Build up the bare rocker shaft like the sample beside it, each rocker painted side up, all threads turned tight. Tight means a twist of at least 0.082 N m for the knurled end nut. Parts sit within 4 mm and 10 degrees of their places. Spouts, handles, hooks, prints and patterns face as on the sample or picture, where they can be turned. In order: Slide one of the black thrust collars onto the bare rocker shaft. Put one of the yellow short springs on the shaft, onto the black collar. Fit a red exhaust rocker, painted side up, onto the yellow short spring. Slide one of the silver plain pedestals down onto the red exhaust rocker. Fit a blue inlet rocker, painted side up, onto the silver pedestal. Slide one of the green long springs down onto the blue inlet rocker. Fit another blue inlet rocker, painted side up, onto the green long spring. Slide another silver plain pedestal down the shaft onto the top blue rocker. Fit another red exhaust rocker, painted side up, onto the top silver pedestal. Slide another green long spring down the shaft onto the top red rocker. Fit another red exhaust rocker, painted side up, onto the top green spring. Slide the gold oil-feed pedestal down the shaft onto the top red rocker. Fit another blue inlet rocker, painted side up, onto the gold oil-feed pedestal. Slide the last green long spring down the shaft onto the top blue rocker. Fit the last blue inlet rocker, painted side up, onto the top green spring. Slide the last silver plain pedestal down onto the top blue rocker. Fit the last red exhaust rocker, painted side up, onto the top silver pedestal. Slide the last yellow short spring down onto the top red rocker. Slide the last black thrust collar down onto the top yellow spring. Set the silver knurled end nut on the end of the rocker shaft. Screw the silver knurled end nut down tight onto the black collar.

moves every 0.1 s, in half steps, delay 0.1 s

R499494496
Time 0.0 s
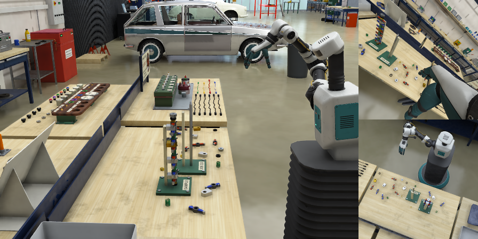C519 R606592734500600500400500505096t515488623i521606624m504606625r487607622l472604602e691593751

Rm500498500
Ri498500500m500481499r500489501l500498501
Ri496500500m500456485r500458494l502476507
Ri495500500m502444462r502436467l506446496
Rm502458456r503448447l507438468
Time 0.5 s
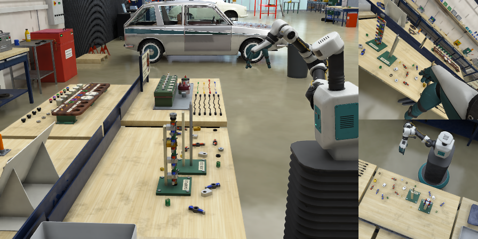C519 R606592734500600500400500505087t515488623i518605624m504574618r487579621l473590608e691593751

Ri498500500m502481468r502475456l504461454
Rl502488462
Rm500499493
Rm500500495r500501495l501501494
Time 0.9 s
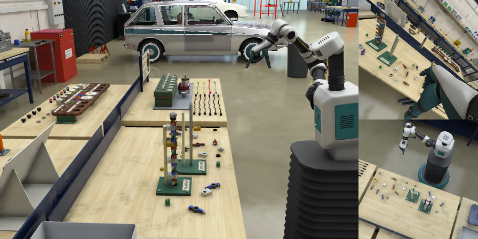C519 R606592734500600500400500505072t515488623i516605624m506543579r490539571l478539563e691593751

R499492496e493504504
R501482496l500500499e497494503
R501466496e502476501
R503452497e508456500
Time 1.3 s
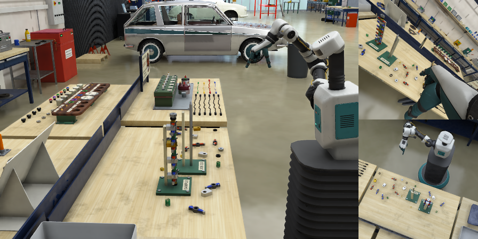C519 R606591734500600500400500505072t515488623i516605624m506544574r490540567l479539560e692592751

R501442496500500502500e519434491
R499434496e535406473
R497438497e527412477
R499444496e514434490
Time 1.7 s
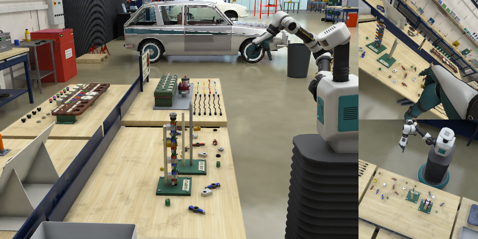C519 R607580734499600500400499505072t515488623i516605624m506544574r490540567l479539560e697578748

R497454497e499458506
R496454499e503454503
R495454497e502454501
R497454495e501456504
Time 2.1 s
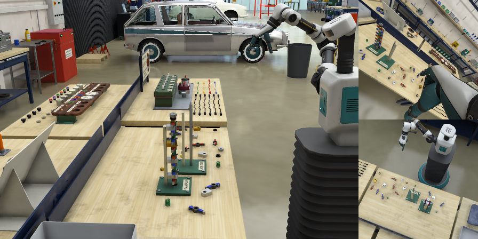C519 R607571734499600500400499505072t515488623i516605624m506544574r490540567l479539560e700564745

R499452494e501454504
R497454497e498458507
R495454497e499456504
R495454497e499456504
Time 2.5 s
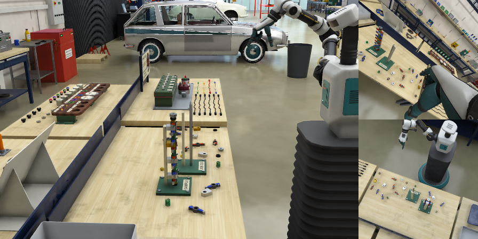C519 R607563734499600500400499505072t515488623i516605624m506544574r490540567l479539560e702553744

R497454497e499456504
R497456497e496462507
R495458497e496464509
R495458497500500498500e496464507
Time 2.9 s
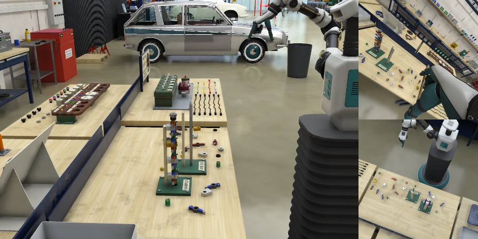C519 R607555734499600500400499505072t515488623i516605624m506544574r490540567l479539560e702544744

R495458497e493468512
R495464495e484488527
R495476495e485500524
Re489506515
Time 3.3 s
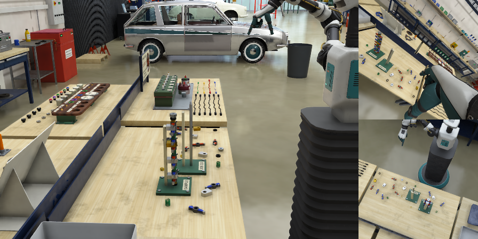C519 R607548734500600500400500505072t515488623i516605624m506544574r490540567l479539560e702536745

hold
hold
hold
hold
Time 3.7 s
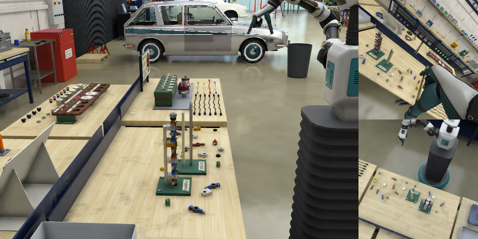C519 R606548734500600500400500505072t515488623i516605624m506544574r490540567l479539560e701536746

hold
B499498504
B497494514
B495488528
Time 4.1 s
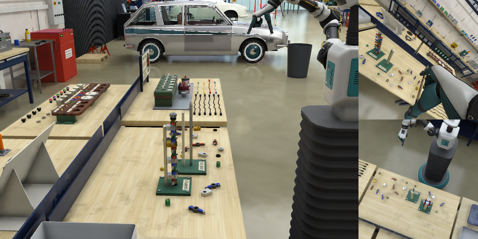C519 R606548734500600500400500504072t515488623i516605624m506544574r490540567l479539560e701536746

B492482542
B490477553
B488473563
B487469571
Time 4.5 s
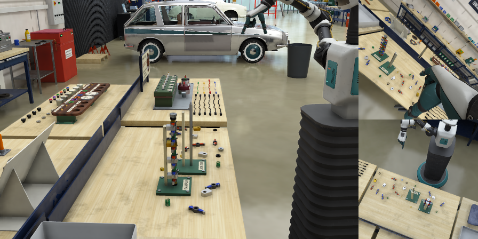C519 R597548732500600500400500491072t515488623i516605624m506544574r490540567l479539560e690537755

B487467576
B487466579
B487467577
B487469573
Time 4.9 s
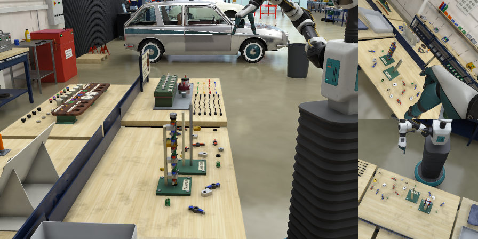C519 R582548725500600500405500470072t515488623i516605624m506544574r490540567l479539560e669536768

B488472566
B490476558
B492481545
B494486533
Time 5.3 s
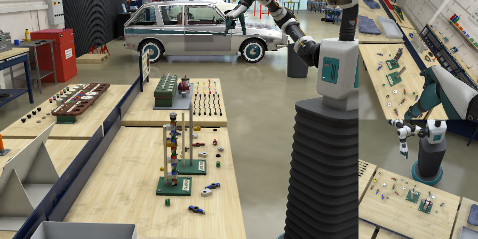C519 R571548717500600500412500453072t515488623i516605624m506544574r490540567l479539560e648535775

B496492520
hold
hold
hold
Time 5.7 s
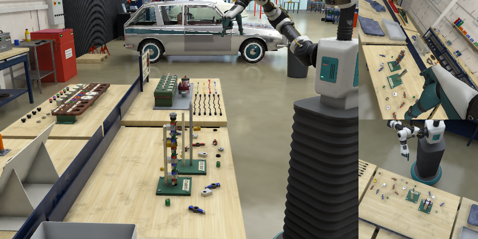C519 R568548714500600500414500448072t515488623i516605624m506544574r490540567l479539560e641535776

hold
hold
hold
hold
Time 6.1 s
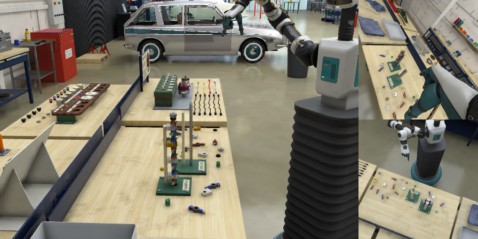C519 R568548714500600500414500449072t515488623i516605624m506544574r490540567l479539560e641536777

hold
hold
E493502
E472510
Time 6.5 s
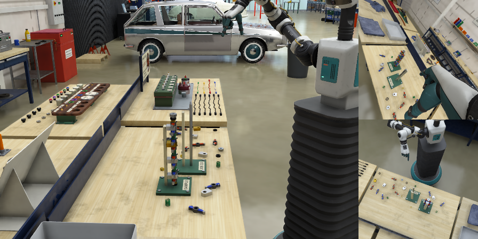C519 R569548714500600500414500449072t515488623i516605624m506544574r490540567l479539560e641535777

E439522
E405534
E380543
E370547
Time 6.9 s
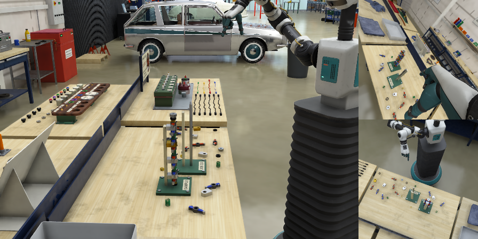C519 R568548714500600500414500449072t515488623i516605624m506544574r490540567l479539560e641536777

E378544
E403535
E439522
hold
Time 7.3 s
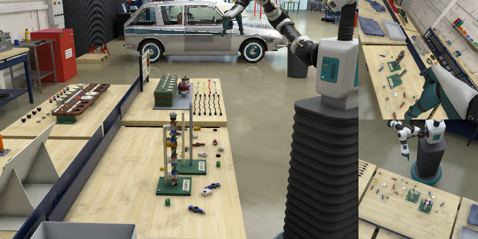C519 R569548714500600500414500449072t515488623i516605624m506544574r490540567l479539560e641535777

hold
hold
hold
hold
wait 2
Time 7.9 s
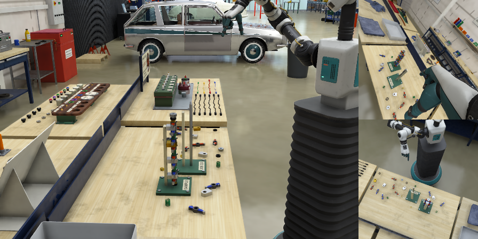C519 R569548714500600500414500449072t515488623i516605624m506544574r490540567l479539560e641535777

R494496496500502500500
R486498498497506499500
R470502503494514496500
R454506507489522496500
R436512511487530495500
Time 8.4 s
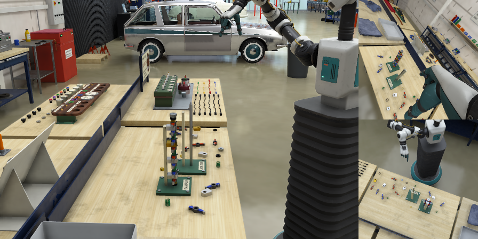C519 R565548715502600497411500454072t515488623i516605624m506544574r490540567l479539560e639537777

R421522517483538493500
R410532525481546489500
R398546533479554488500
R389564542479564488500
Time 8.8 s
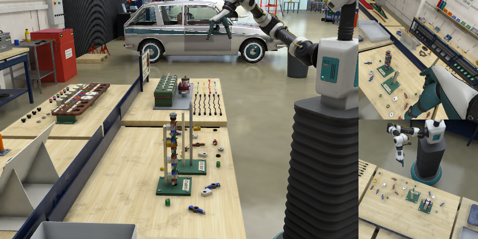C519 R550553719505599484402501478072t515488623i516605624m506544574r490540567l479539560e629543776

R384584551478572486500
R387606560479578484500
R392628571479584484500
R406648580483588484500
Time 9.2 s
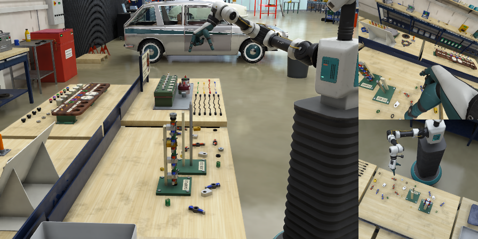C519 R528571729503594467404512525072t515488623i516605624m506544574r490540567l479539560e617556774

R421668588487592482500
R444684595492594484500
R470692597497594486500
R495698603505592487500
